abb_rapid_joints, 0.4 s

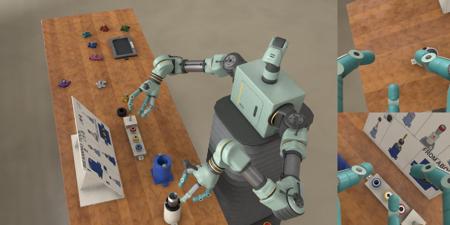R joints 50 50 -25 128 -152 105 -80, 537 -230 233, 68 34 -65, 27 -94 -21, 58, tips 0 -41 147, 30 18 147, -30 18 147. L joints 85 52 -52 109 -148 121 -80, 567 290 306, 57 -10 -82, 0 -99 12, 63, tips 0 41 147, 33 -19 147, -33 -19 147. Torso joints 362. Base. Camera 1001 939 1510, -33 -62 -71, -90 44 3
T_ROB_R: MoveAbsJ [50.1,49.6,-24.7,127.7,-152.1,105.0,-80.1], vmax, fine, tool0;
T_ROB_R: g_MoveTo 58.2;
T_ROB_R: Set_thumb [0.0,-41.2,146.8];
T_ROB_R: Set_index [30.4,17.6,146.9];
T_ROB_R: Set_middle [-30.3,17.6,146.9];
T_ROB_L: MoveAbsJ [85.2,52.4,-51.7,108.9,-148.1,120.7,-80.1], vmax, fine, tool0;
T_ROB_L: g_MoveTo 62.7;
T_ROB_L: Set_thumb [0.0,41.4,146.8];
T_ROB_L: Set_index [33.2,-19.2,146.6];
T_ROB_L: Set_middle [-33.1,-19.2,146.6];
Set_torso [361.7];
Set_base [0.0,0.0,0.0];

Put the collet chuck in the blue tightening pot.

T_ROB_R: MoveAbsJ [62.5,55.4,-43.1,129.7,-162.0,116.1,-68.1], vmax, fine, tool0;
T_ROB_R: g_MoveTo 29.8;
T_ROB_R: Set_thumb [0.0,-31.5,145.6];
T_ROB_R: Set_index [22.9,13.9,145.6];
T_ROB_R: Set_middle [-23.1,12.9,145.6];
T_ROB_L: MoveAbsJ [92.3,40.1,-69.2,92.5,-144.0,127.8,-73.7], vmax, fine, tool0;
T_ROB_L: g_MoveTo 63.7;
T_ROB_L: Set_thumb [0.0,40.4,146.8];
T_ROB_L: Set_index [34.4,-19.6,147.0];
T_ROB_L: Set_middle [-34.4,-19.6,147.0];
Set_torso [360.6];
